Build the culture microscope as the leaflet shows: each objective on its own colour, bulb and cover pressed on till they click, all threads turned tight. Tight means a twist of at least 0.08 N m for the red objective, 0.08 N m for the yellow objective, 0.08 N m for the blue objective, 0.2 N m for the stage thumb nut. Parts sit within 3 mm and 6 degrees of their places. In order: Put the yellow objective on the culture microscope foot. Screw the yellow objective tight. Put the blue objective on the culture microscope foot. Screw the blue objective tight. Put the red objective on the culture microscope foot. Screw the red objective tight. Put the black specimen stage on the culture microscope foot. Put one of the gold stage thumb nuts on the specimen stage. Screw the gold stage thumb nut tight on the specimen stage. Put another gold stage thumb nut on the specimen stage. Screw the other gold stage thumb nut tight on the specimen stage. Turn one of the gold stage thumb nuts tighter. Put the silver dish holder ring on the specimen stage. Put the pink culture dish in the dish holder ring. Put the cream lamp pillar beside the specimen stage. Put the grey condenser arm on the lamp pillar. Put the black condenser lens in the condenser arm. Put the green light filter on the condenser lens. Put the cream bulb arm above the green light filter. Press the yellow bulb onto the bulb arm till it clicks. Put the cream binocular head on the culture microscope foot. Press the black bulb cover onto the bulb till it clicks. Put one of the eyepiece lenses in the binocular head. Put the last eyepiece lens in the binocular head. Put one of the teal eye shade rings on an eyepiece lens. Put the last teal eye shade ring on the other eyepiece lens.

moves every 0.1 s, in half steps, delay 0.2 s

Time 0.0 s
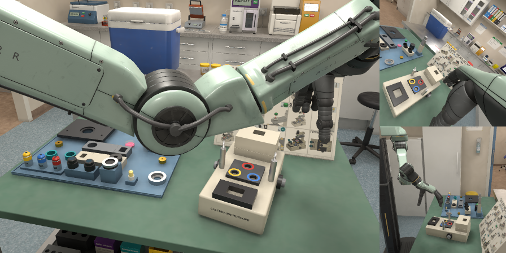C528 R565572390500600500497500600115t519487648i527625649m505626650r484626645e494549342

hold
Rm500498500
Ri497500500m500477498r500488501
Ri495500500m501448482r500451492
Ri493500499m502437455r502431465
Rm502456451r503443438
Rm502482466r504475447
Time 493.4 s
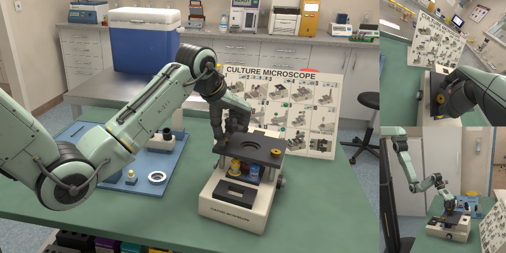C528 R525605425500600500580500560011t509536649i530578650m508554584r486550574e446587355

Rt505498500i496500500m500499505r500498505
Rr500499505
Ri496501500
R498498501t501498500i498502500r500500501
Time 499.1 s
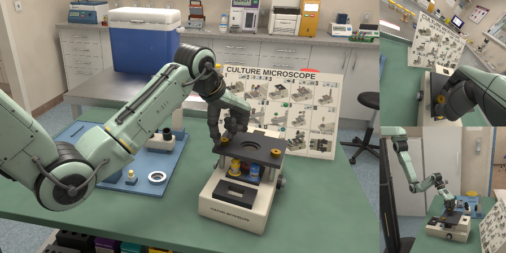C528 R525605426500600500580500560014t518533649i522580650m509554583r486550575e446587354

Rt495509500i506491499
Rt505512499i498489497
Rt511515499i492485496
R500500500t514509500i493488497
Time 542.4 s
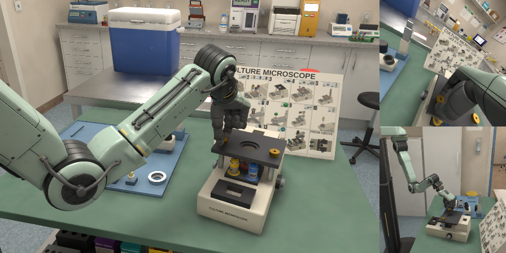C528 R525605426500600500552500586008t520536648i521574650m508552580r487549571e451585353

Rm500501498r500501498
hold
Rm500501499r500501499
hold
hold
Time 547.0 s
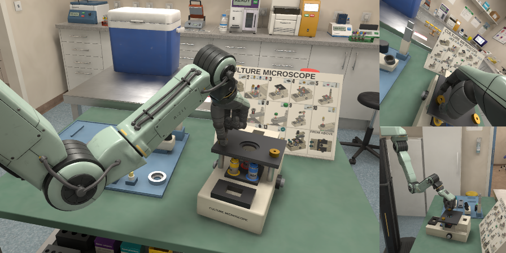C528 R525605427500600500551500586005t509539648i527572651m508554584r486550575e451585353

Rt509505499i500493498
Rt507497500i500502499
Rt507493501i500505500
Rt505494501i499504500
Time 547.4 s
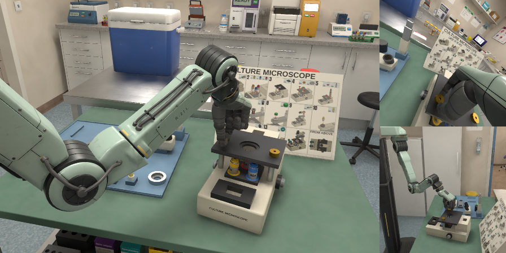C528 R526605426500600500551500586007t515538648i521573651m508554584r486550575e451585353

Ri500502500
Rt499499500
hold
hold
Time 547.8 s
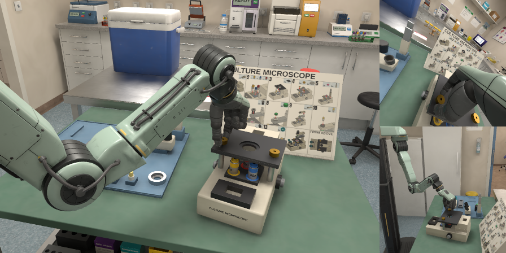C528 R525605426500600500552500586016t521531649i521578650m508554584r486550575e451585353

Rt500501500i500501500m500500502r500499503
Rt499501500i499502500m499500503r500498505
hold
Rt499497500i499504500m500500502
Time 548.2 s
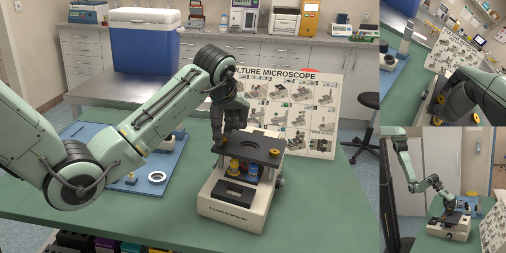C528 R525605426500600500552500586016t520531648i521579650m508554585r487550576e451585353

hold
Rt500497500m500499502
hold
hold
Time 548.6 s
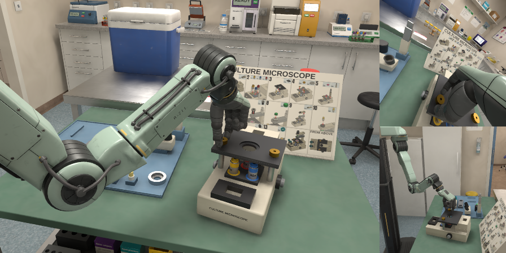C528 R525605426500600500552500586019t519530649i520582650m508554588r486548580e451585353

hold
R500486500t500497500i499504499
R498468501t500494500i499507499
R474468502t500491500i499510500
R438484503t500489500i500511500
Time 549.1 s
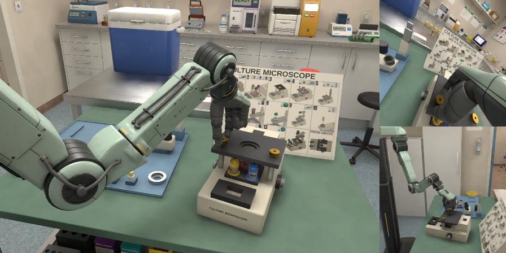C528 R525603426500600500552500586023t519527648i520585650m508553589r486548580e451585353

R414508505t500491500i500509500
R406530507
R408548506
R412558506
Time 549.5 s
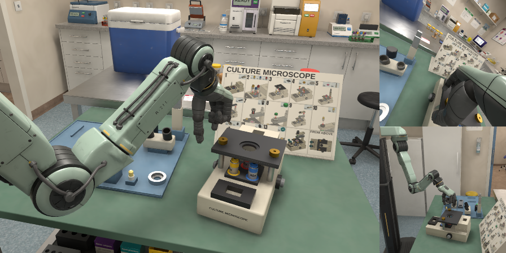C528 R511601427500600500552499586041t519515649i519598650m508553589r486548580e445588352

R419564505498498501500
R423568504
R429568503
R437566504
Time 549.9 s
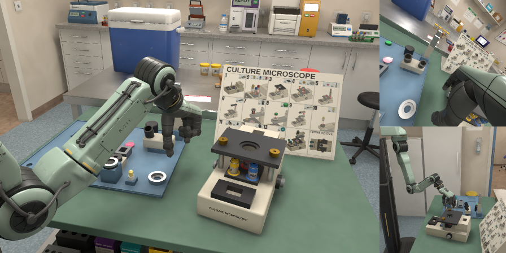C528 R492614428500600500551500586042t519514648i519599650m508553589r486548580e430595345

R452552503
R467536502
R482520500
hold
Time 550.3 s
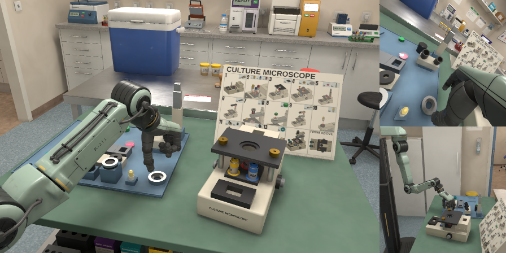C528 R480627429500600499551500586042t519514648i519599650m508553589r486548580e420598337

hold
hold
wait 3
R500512500
R500526500
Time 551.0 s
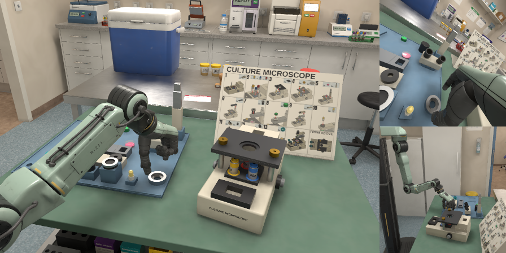C528 R478628429500600500551500586042t519514648i519599650m508553589r486548580e418598336

R500532500503500501500
R500528500
R502526499
R502526499t500503500i500498500
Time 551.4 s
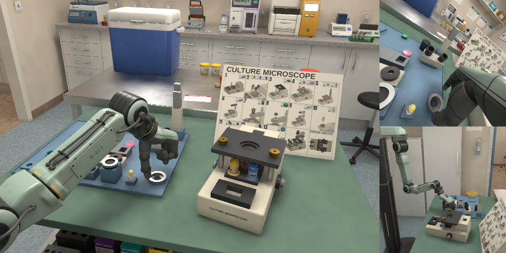C528 R478633429499600500551500586043t519514648i519599650m508553589r486548580e417598335

R500522500t500507500i500494500
R500516500
R500510500i500495500
Rt500503500i500495500
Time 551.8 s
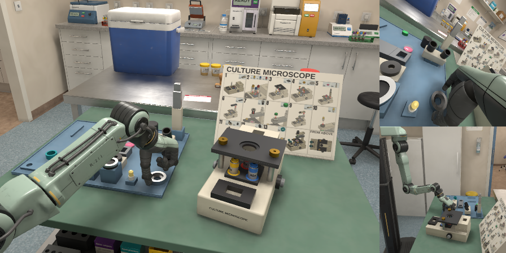C528 R478638429499600501551500586038t519517649i519596650m508553589r486548580e416599333

Rt500503500
Rt500499500i501500500
Rt501503500i501497500m500500499r500500499
Rt501507499i501493499m500500496r500500496
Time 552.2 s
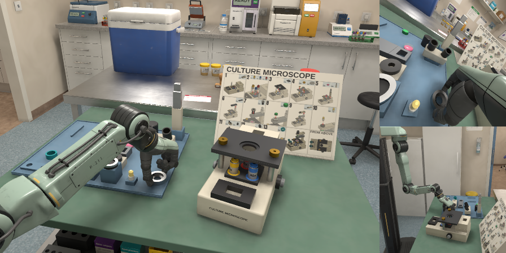C528 R478640429499600501551500586032t519521649i519591650m508553589r486548580e416599333

Rt501510499i500490499
Rm500500496r500500496
R500496500t501510499i501490499m500500496r500500497
R500482500m500500496r500500497
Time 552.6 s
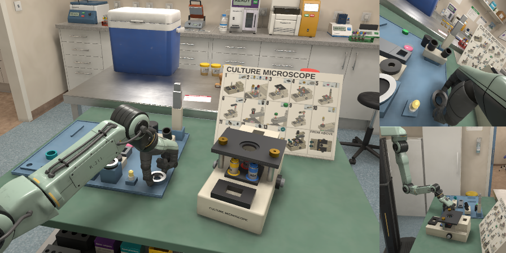C528 R478640429500600501551500586030t519522649i519590650m508553585r487548576e416599333

R500462500m500500496r500501497
R504440500m500500496r500501497
R512422501500502500500
R527410499500504500500m500500497r500501497
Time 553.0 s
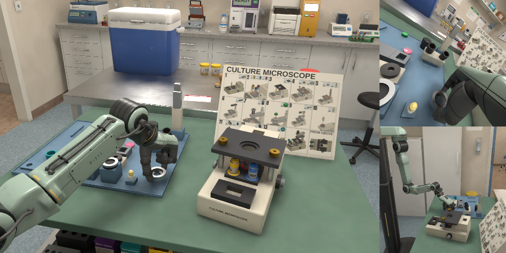C528 R478634429500600501551499586030t519522649i519590650m508553580r486549572e417599334

R539410497498508501500
R554416496498510501500m500501498r500501498
R570426495500512500500
R580436496500514500500r500502499
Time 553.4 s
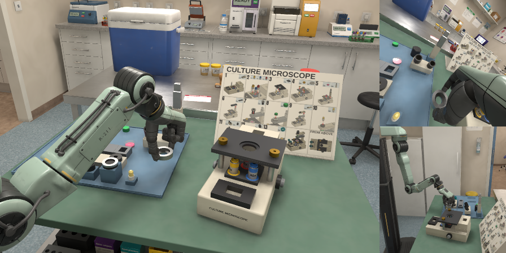C528 R485615429500600501555499584030t520522649i519590650m508553577r486550569e422597340

R586442495500514500500
R589448493500516500500
R591456492499516498500
R594466493499516498500
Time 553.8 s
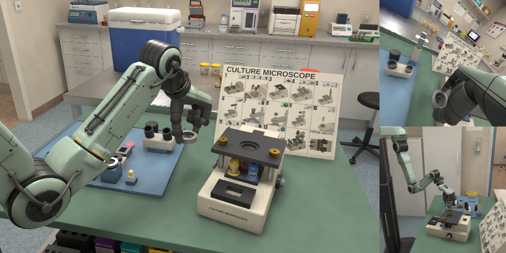C528 R503602428499600501563499578031t520522649i519590650m508554576r486552568e435592349

R596474494502518499500
R598488493502518499500
R598504493501518497500
R588520494501516497500
